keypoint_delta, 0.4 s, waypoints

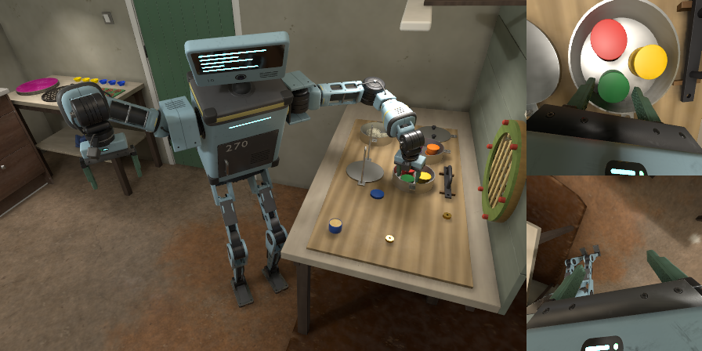R -450 545 788, 0 100 0, -92 0 -39, 110. L 555 907 1200, 16 97 19, 77 0 -64, 66. Base. Camera 973, -4 58 81, 100 7 0

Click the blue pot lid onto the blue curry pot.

R500500500 L487477495501500508492500496 B500500500
